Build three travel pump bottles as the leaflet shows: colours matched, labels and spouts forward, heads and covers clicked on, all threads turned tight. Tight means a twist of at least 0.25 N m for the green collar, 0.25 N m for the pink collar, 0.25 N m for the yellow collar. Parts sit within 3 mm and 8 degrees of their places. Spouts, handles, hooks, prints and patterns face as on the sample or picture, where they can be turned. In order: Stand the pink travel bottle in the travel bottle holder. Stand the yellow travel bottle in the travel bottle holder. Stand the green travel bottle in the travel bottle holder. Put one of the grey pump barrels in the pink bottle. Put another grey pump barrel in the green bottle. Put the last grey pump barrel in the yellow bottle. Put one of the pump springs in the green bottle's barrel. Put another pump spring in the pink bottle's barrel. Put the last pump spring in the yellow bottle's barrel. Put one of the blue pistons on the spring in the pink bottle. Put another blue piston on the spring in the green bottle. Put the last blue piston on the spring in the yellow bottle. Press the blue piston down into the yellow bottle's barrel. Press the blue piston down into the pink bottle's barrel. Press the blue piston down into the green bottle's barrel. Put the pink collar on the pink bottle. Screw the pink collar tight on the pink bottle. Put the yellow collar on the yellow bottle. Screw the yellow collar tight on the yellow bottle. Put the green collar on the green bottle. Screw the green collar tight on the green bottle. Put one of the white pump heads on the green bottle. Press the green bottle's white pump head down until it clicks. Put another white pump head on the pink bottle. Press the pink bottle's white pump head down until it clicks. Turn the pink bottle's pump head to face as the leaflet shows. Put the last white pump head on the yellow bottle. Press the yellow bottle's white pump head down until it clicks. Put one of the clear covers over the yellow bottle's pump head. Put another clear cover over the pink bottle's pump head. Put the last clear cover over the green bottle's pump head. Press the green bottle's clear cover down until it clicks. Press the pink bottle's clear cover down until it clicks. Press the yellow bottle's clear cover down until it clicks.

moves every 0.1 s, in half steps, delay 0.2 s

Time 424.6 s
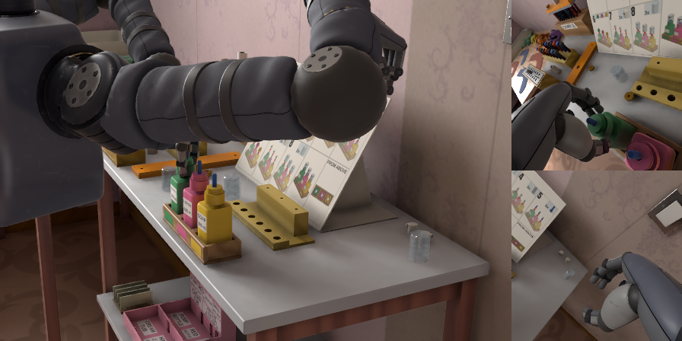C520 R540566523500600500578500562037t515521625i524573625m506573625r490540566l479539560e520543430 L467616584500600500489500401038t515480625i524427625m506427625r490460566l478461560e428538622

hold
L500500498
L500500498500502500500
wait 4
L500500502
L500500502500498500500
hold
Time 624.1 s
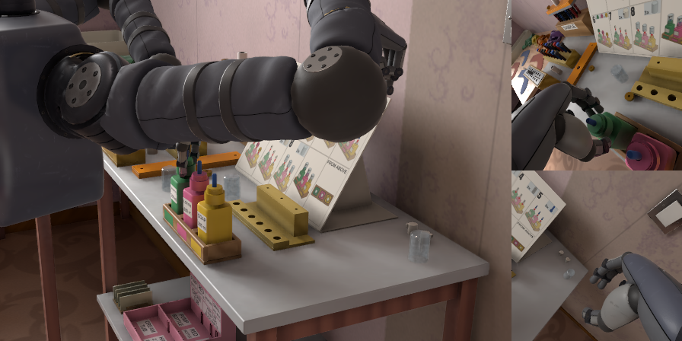C520 R540566523500600500578500562037t515521625i524573625m506573625r490540566l479539560e520543430 L467616584499600501489501401038t515480625i524427625m506427625r490460566l478461560e428538622

L500500500
hold
hold
hold
hold
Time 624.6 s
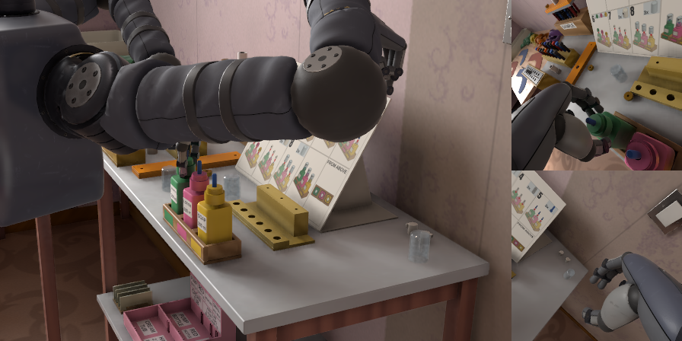C520 R540566523500600500578500562037t515521625i524573625m506573625r490540566l479539560e520543430 L467616584500600500489500401038t515480625i524427625m506427625r490460566l478461560e428538622

hold
L500498500502500500500
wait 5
L498500500
L498500500498500500500
hold
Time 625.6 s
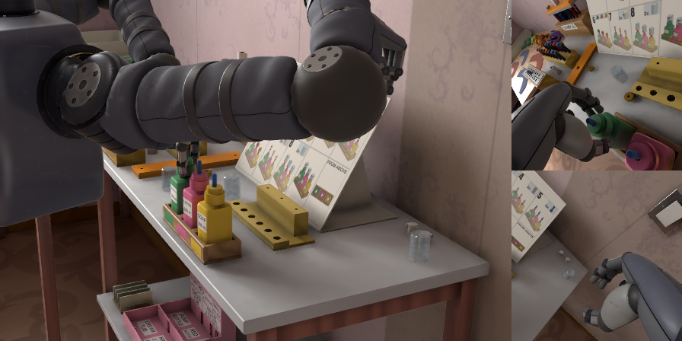C520 R540566523500600500578500562037t515521625i524573625m506573625r490540566l479539560e520543430 L467616584500600500489500401038t515480625i524427625m506427625r490460566l478461560e428538622

hold
hold
hold
hold
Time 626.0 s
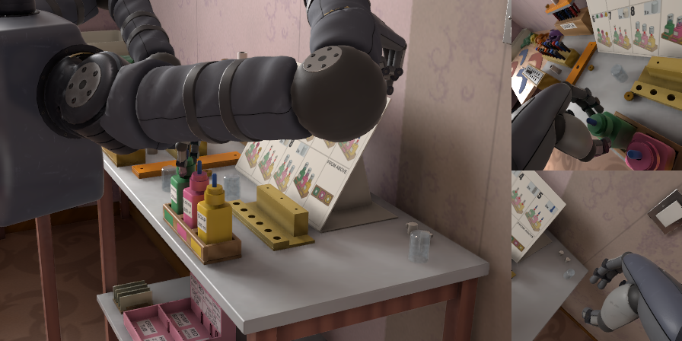C520 R540566523500600500578500562037t515521625i524573625m506573625r490540566l479539560e520543430 L467616584500600500489500401038t515480625i524427625m506427625r490460566l478461560e427538622

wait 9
L500500500502500500500
hold
hold
hold
hold
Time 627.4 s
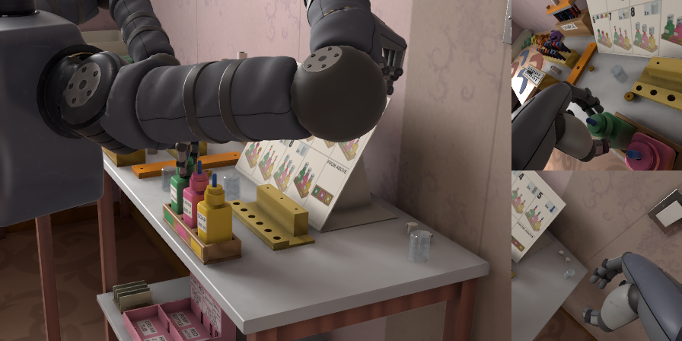C520 R540566523500600500578500562037t515521625i524573625m506573625r490540566l479539560e520543430 L467616584500600500489501401038t515480625i524427625m506427625r490460566l478461560e428538622

hold
L500498502
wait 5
L498502499
L497502497498500500500
hold
hold
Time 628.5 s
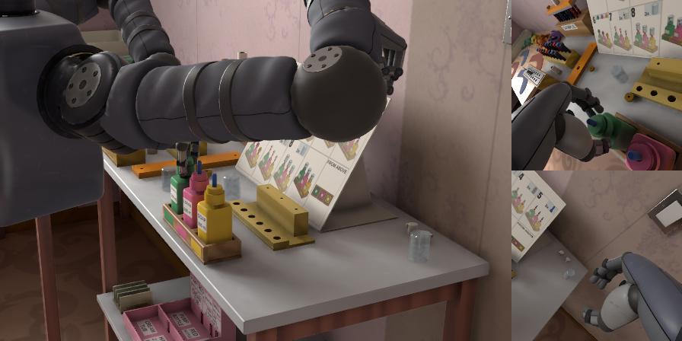C520 R540566523500600500578500562037t515521625i524573625m506573625r490540566l479539560e520543430 L467616584500600500489500401038t515480625i524427625m506427625r490460566l478461560e428538622

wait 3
L500500502
L502498501
hold
L500500500
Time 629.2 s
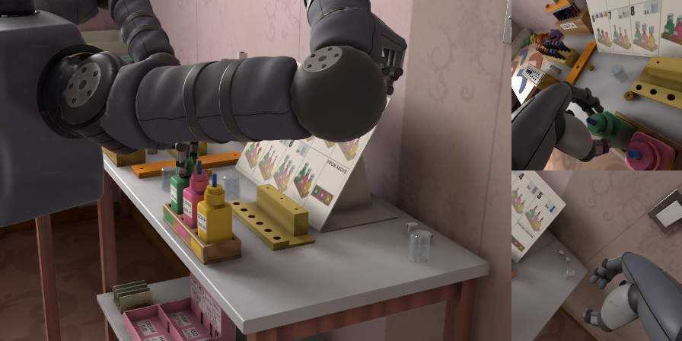C520 R540566523500600500578500562037t515521625i524573625m506573625r490540566l479539560e520543430 L467616584500600500489500401038t515480625i524427625m506427625r490460566l478461560e428538622

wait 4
L500500500502500500500
L498500500
hold
hold
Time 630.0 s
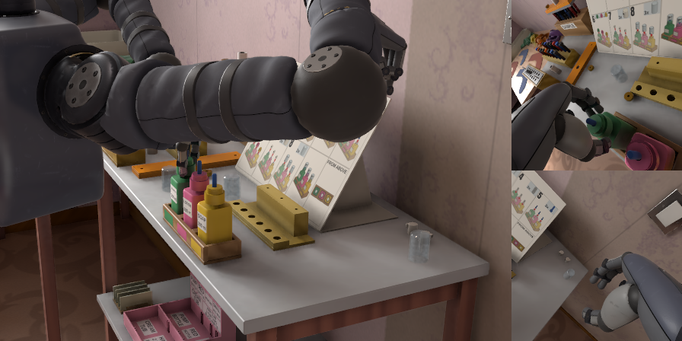C520 R540566523500600500578500562037t515521625i524573625m506573625r490540566l479539560e520543430 L467616584500600500489500401038t515480625i524427625m506427625r490460566l478461560e428538622

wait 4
L500498500
L500498500498500500500
hold
hold
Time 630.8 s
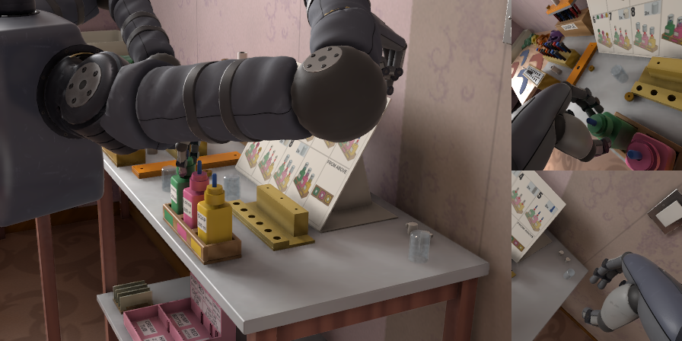C520 R540566523500600500578500562037t515521625i524573625m506573625r490540566l479539560e520543430 L467616584500600500489500401038t515480625i524427625m506427625r490460566l478461560e428538622

hold
hold
L500502498
L500502498502502500500
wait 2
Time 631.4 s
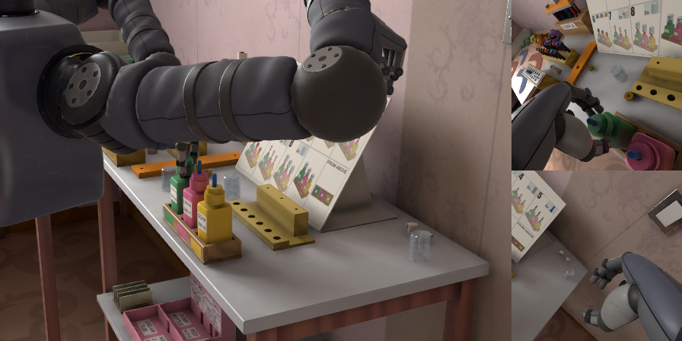C520 R540566523500600500578500562037t515521625i524573625m506573625r490540566l479539560e520543430 L467616584500600500489500401038t515480625i524427625m506427625r490460566l478461560e428538622

hold
hold
L500500502500498500500
L500498502498498500500
hold
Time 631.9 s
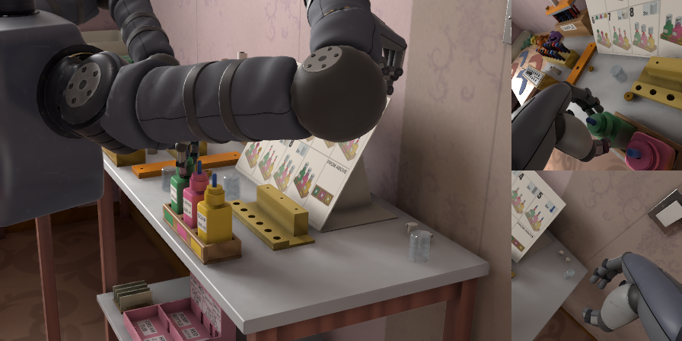C520 R540566523500600500578500562037t515521625i524573625m506573625r490540566l479539560e520543430 L467616584500600500488500401038t515480625i524427625m506427625r490460566l478461560e428538622

hold
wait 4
L500502500502500500500
hold
hold
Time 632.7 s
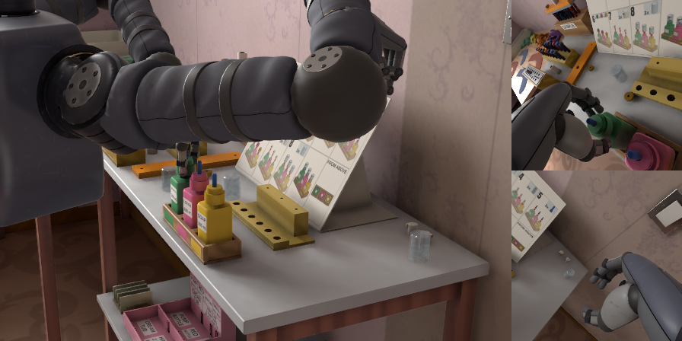C520 R540566523500600500578500562037t515521625i524573625m506573625r490540566l479539560e520543430 L467616584500600500489500401038t515480625i524427625m506427625r490460566l478461560e427538622

hold
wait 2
L498498499
L498498499498500500500
hold
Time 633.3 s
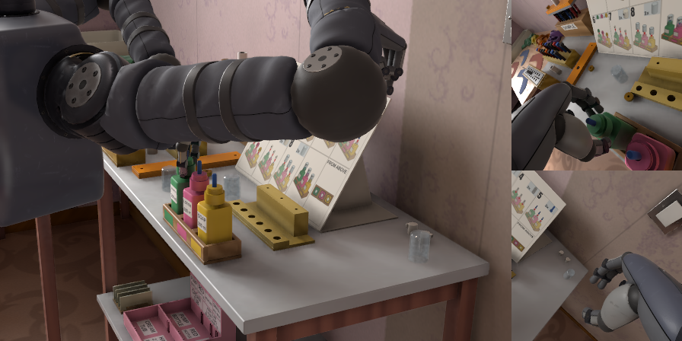C520 R540566523500600500578500562037t515521625i524573625m506573625r490540566l479539560e520543430 L467616584500600500489500401038t515480625i524427625m506427625r490460566l478461560e428538622

hold
hold
hold
L500500502
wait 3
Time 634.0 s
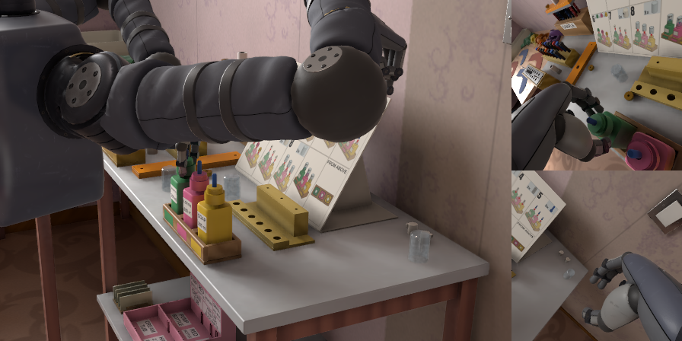C520 R540566523500600500578500562037t515521625i524573625m506573625r490540566l479539560e520543430 L467616584500600500489500401038t515480625i524427625m506427625r490460566l478461560e427538622

hold
hold
L500500500502500500500
hold
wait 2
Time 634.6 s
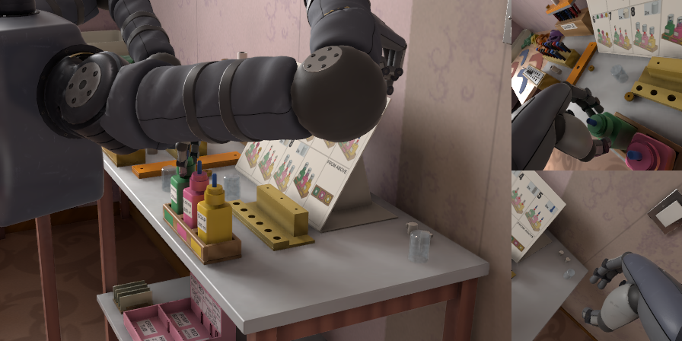C520 R540566523500600500578500562037t515521625i524573625m506573625r490540566l479539560e520543430 L467616584500600500489500401038t515480625i524427625m506427625r490460566l478461560e428538622

hold
L500500498
hold
L500500498500502500500
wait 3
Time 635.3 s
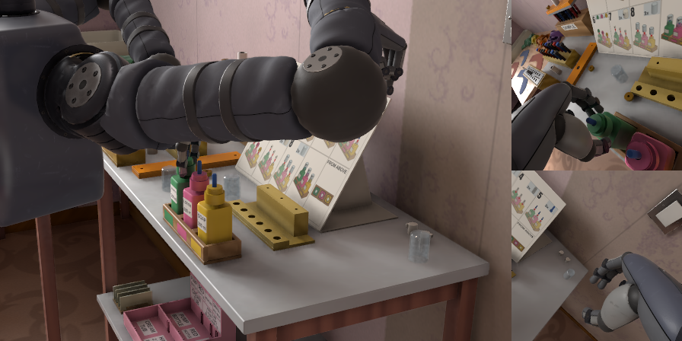C520 R540566523500600500578500562037t515521625i524573625m506573625r490540566l479539560e520543430 L467616584500600501488501401038t515480625i524427625m506427625r490460566l478461560e428538622

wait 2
L499500502500498498500
L499500502498498499500
L499500502498498500500
hold
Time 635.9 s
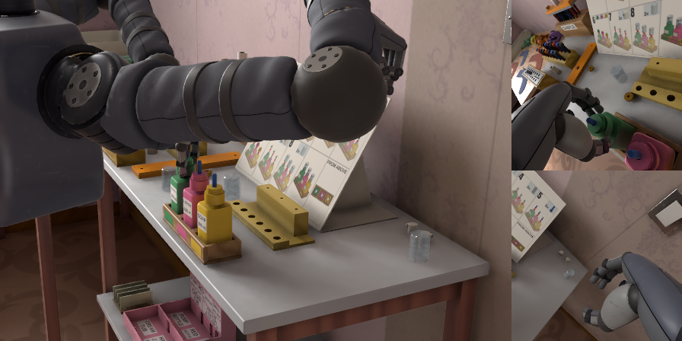C520 R540566523500600500578500562037t515521625i524573625m506573625r490540566l479539560e520543430 L467616584501600500489500401038t515480625i524427625m506427625r490460566l478461560e428538622

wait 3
L500500500
L502500500
L501500498502502500500
hold
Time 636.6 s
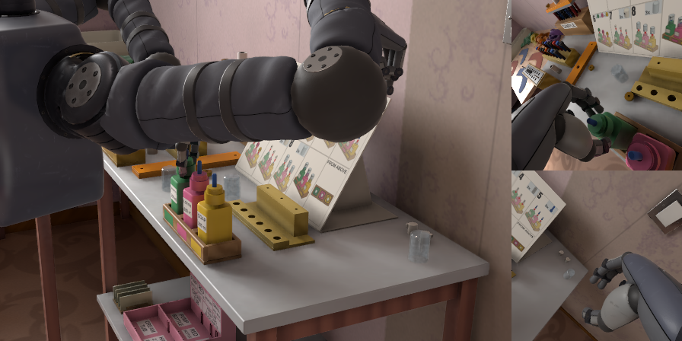C520 R540566523500600500578500562037t515521625i524573625m506573625r490540566l479539560e520543430 L467616584500600500489500401038t515480625i524427625m506427625r490460566l478461560e427538623

hold
hold
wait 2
L500500500499500502500
L498500500
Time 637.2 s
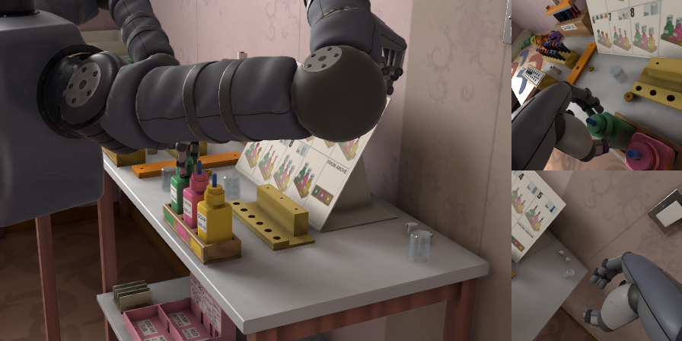C520 R540566523500600500578500562037t515521625i524573625m506573625r490540566l479539560e520543430 L467616584501600500488500401038t515480625i524427625m506427625r490460566l478461560e428538622

hold
hold
hold
hold
hold
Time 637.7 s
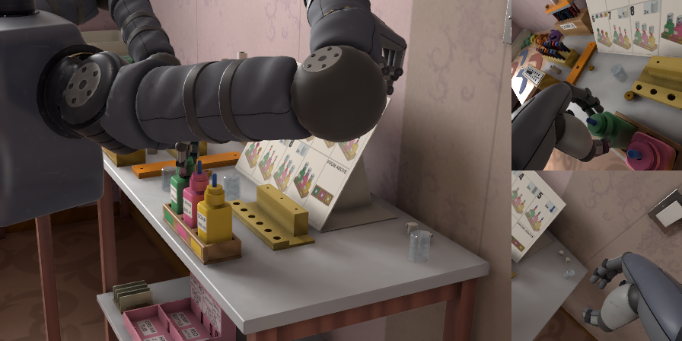C520 R540566523500600500578500562037t515521625i524573625m506573625r490540566l479539560e520543430 L467616584499600500488500401038t515480625i524427625m506427625r490460566l478461560e428538622

L500498500
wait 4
L500500500501498498500
hold
L500502500
hold
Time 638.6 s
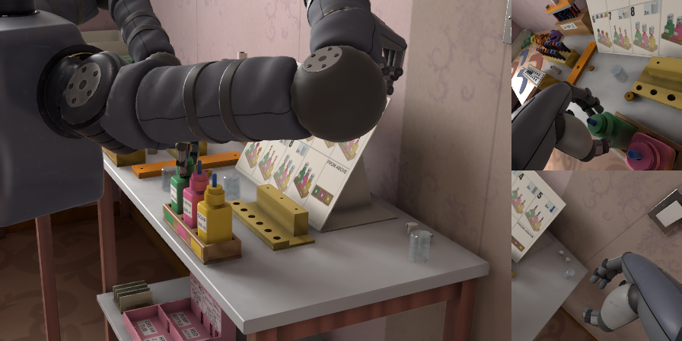C520 R540566523500600500578500562037t515521625i524573625m506573625r490540566l479539560e520543430 L467616584500600500489500401038t515480625i524427625m506427625r490460566l478461560e428538622

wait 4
L500498500
hold
L500498500498502500500
L500500500
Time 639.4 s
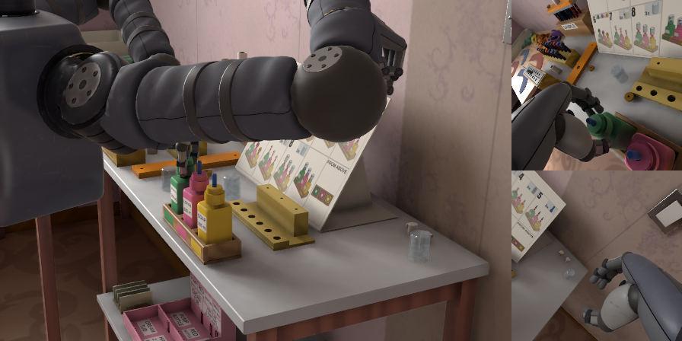C520 R540566523500600500578500562037t515521625i524573625m506573625r490540566l479539560e520543430 L467616584500600500489500401038t515480625i524427625m506427625r490460566l478461560e428538622

L500500500500500500500
hold
hold
hold
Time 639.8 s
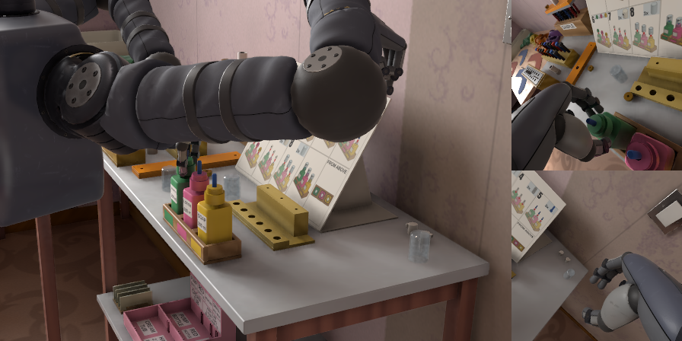C520 R540566523500600500578500562037t515521625i524573625m506573625r490540566l479539560e520543430 L467616584500600500488500401038t515480625i524427625m506427625r490460566l478461560e427538622

hold
L498500500
Le503494495
hold
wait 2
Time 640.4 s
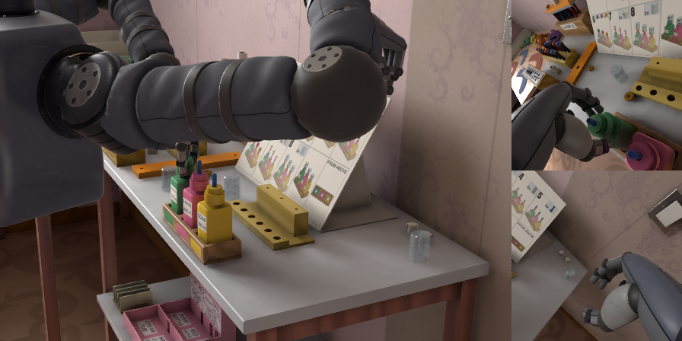C520 R540566523500600500578500562037t515521625i524573625m506573625r490540566l479539560e520543430 L467616584500600500489500401038t515480625i524427625m506427625r490460566l478461560e428538622

hold
L500502500500500502500
hold
hold
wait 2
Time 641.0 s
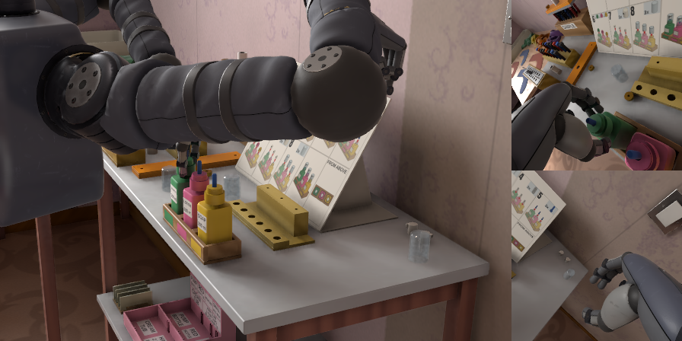C520 R540566523500600500578500562037t515521625i524573625m506573625r490540566l479539560e520543430 L467616584499600500489500401038t515480625i524427625m506427625r490460566l478461560e428538622

hold
L498498500
L498498500500500498500
hold
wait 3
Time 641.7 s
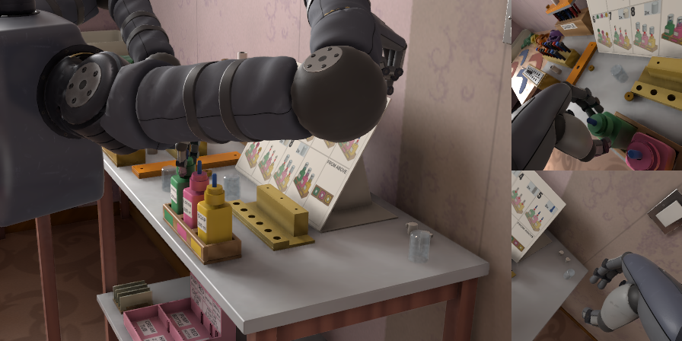C520 R540566523500600500578500562037t515521625i524573625m506573625r490540566l479539560e520543430 L467616584500600500489500401038t515480625i524427625m506427625r490460566l478461560e427538622

hold
L502500500
hold
L500500500
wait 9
L498500500
hold
hold
hold
hold
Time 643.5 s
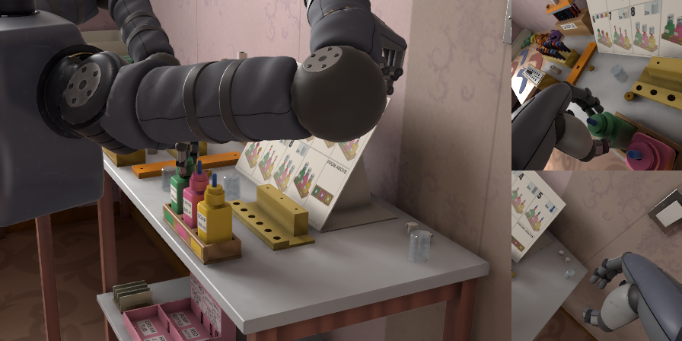C520 R540566523500600500578500562037t515521625i524573625m506573625r490540566l479539560e520543430 L467616584500600500489500401038t515480625i524427625m506427625r490460566l478461560e427538622

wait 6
L501500498
hold
L502500500500500502500
hold
hold
hold
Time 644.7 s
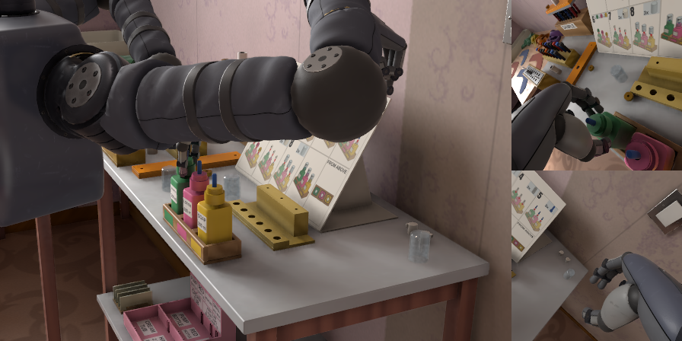C520 R540566523500600500578500562037t515521625i524573625m506573625r490540566l479539560e520543430 L467616584499600500489500401038t515480625i524427625m506427625r490460566l478461560e428538622

L498498500
hold
L498500500500500498500
L498500500
hold
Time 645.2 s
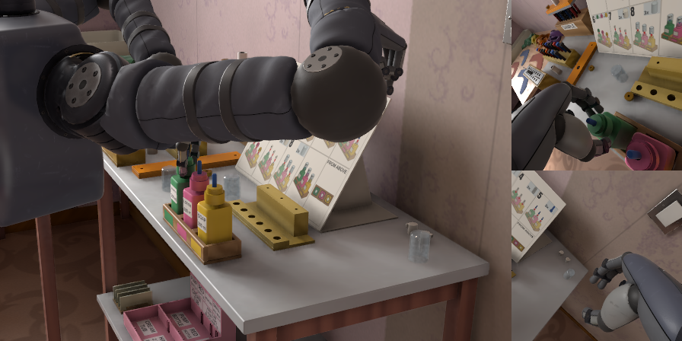C520 R540566523500600500578500562037t515521625i524573625m506573625r490540566l479539560e520543430 L467616584499600500489500401038t515480625i524427625m506427625r490460566l478461560e428538622

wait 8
L500502500
hold
hold
hold
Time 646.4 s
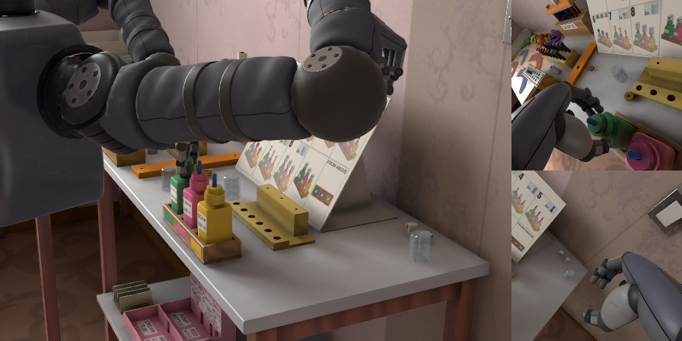C520 R540566523500600500578500562037t515521625i524573625m506573625r490540566l479539560e520543430 L467616584500600500489500401038t515480625i524427625m506427625r490460566l478461560e428538622

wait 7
L500498502
L500498502500500502500
hold
hold
hold
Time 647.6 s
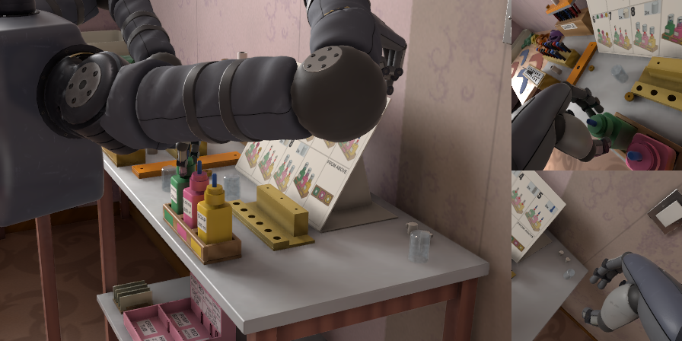C520 R540566523500600500578500562037t515521625i524573625m506573625r490540566l479539560e520543430 L467616584499600500489500401038t515480625i524427625m506427625r490460566l478461560e428538622

hold
L500500498500500498500
hold
hold
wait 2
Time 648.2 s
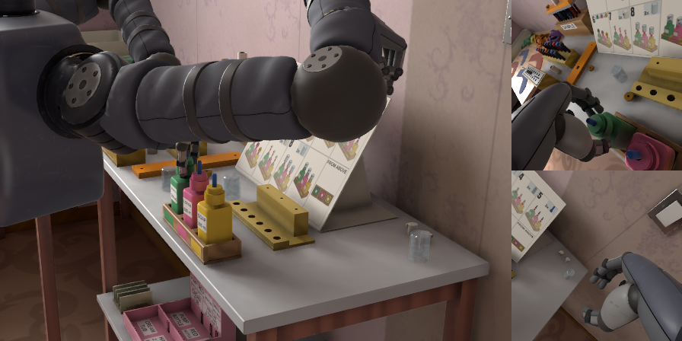C520 R540566523500600500578500562037t515521625i524573625m506573625r490540566l479539560e520543430 L467616584500600500489500401038t515480625i524427625m506427625r490460566l478461560e428538622

hold
L498500500
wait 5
L500502500
hold
L500500500
hold
hold
hold
hold
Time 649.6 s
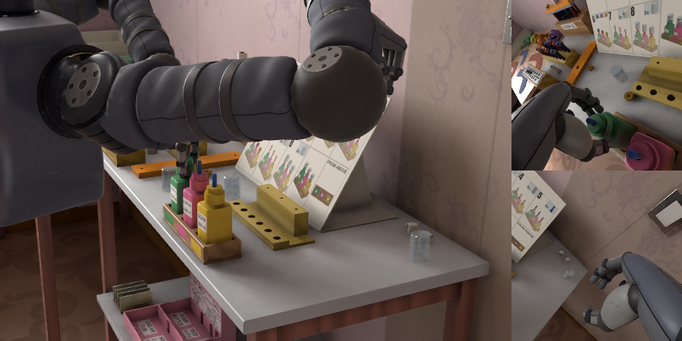C520 R540566523500600500578500562037t515521625i524573625m506573625r490540566l479539560e520543430 L467616584500600500489500401038t515480625i524427625m506427625r490460566l478461560e428538622

hold
L500498500
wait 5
L500500500500502500500
hold
hold
hold
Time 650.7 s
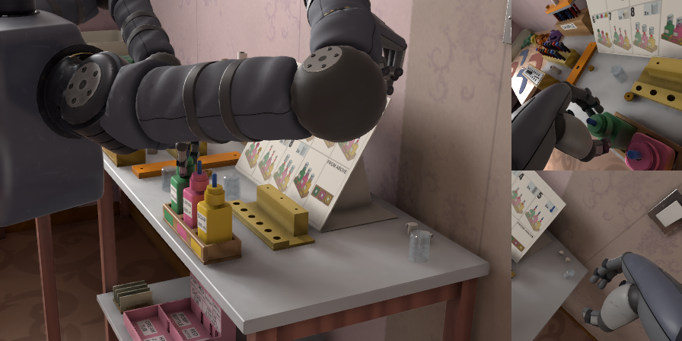C520 R540566523500600500578500562037t515521625i524573625m506573625r490540566l479539560e520543430 L467616584500600500488500401038t515480625i524427625m506427625r490460566l478461560e428538622

hold
L498502500
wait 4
L500500500500498502500
hold
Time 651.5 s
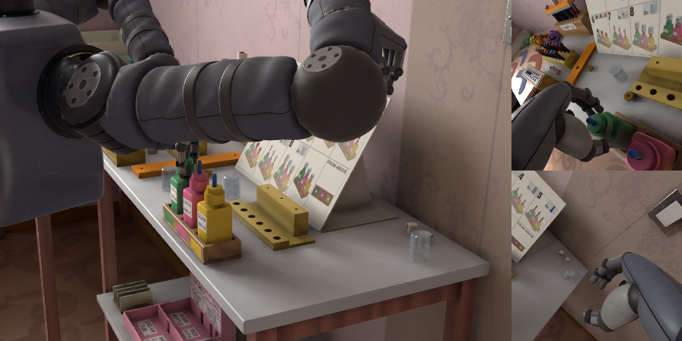C520 R540566523500600500578500562037t515521625i524573625m506573625r490540566l479539560e520543430 L467616584500600500488500401038t515480625i524427625m506427625r490460566l478461560e427538622

L500498500
hold
hold
hold
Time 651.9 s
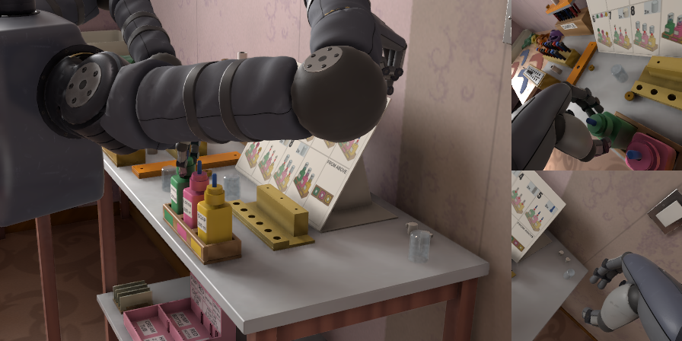C520 R541566523500600500578500562037t515521625i524573625m506573625r490540566l479539560e520543430 L467616584499600500489500401038t515480625i524427625m506427625r490460566l478461560e428538622

hold
hold
L500500498500500498500
hold
L500500500
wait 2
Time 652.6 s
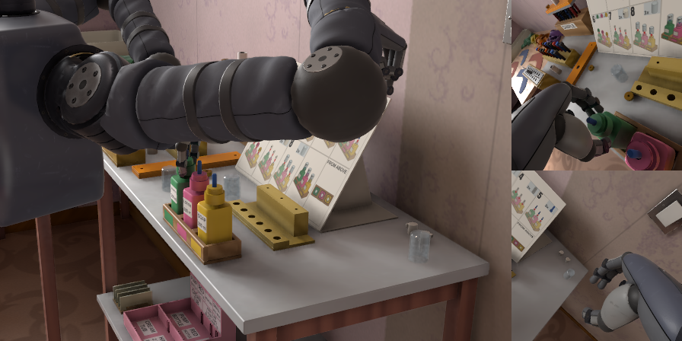C520 R540566523500600500578500562037t515521625i524573625m506573625r490540566l479539560e520543430 L467616584500600500489500401038t515480625i524427625m506427625r490460566l478461560e428538622

hold
hold
hold
L500500500
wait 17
L499500502
hold
hold
L500500500500502500500
hold
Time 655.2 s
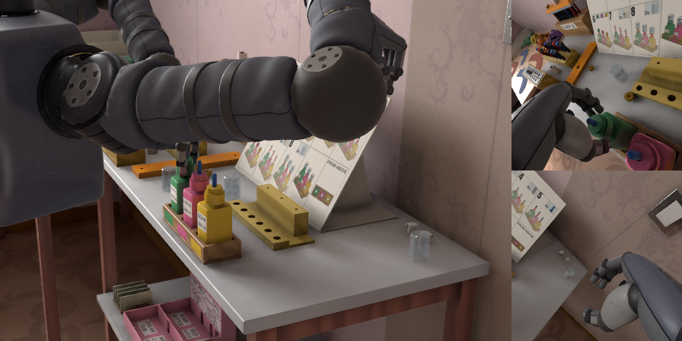C520 R540566523500600500578500562037t515521625i524573625m506573625r490540566l479539560e520543430 L467616584500600500489500401038t515480625i524427625m506427625r490460566l478461560e427538623

hold
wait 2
L500498498500498500500
hold
hold
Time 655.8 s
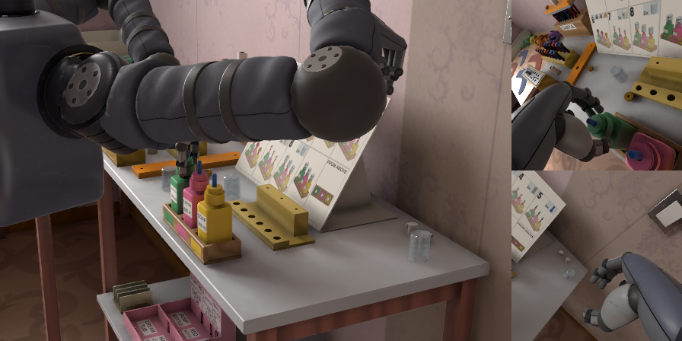C520 R540566523500600500578500562037t515521625i524573625m506573625r490540566l479539560e520543430 L467616584500600500488500401038t515480625i524427625m506427625r490460566l478461560e427538623

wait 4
L500502500
hold
hold
hold
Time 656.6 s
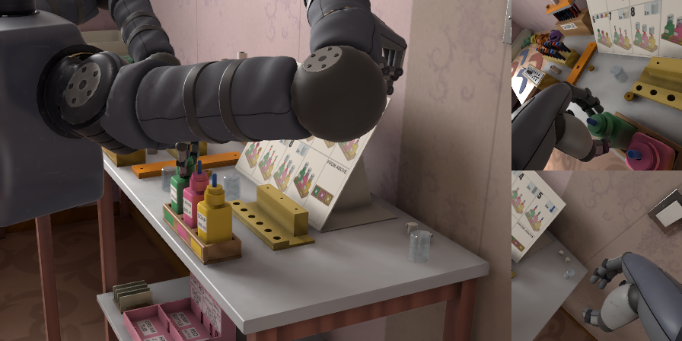C520 R540566523500600500578500562037t515521625i524573625m506573625r490540566l479539560e520543430 L467616584500600500489500401038t515480625i524427625m506427625r490460566l478461560e428538622

hold
hold
L500498500
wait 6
L498500500
hold
hold
hold
hold
